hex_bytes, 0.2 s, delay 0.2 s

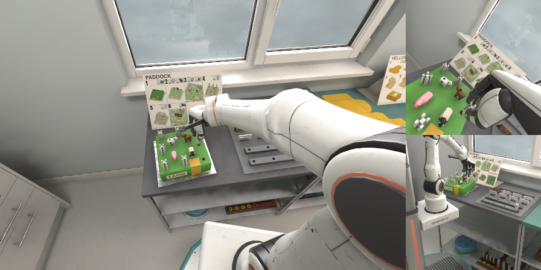R -20 589 506, 0 100 3, -35 -3 94, 15, tips 21 46 177, 34 81 179, 9 82 178, -14 61 80, -31 59 72. Base. Camera 744, 0 76 65, 100 0 0

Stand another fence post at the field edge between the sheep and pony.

7F37FC800800800800FFF800800800800800800800800800800800800800800800800800800
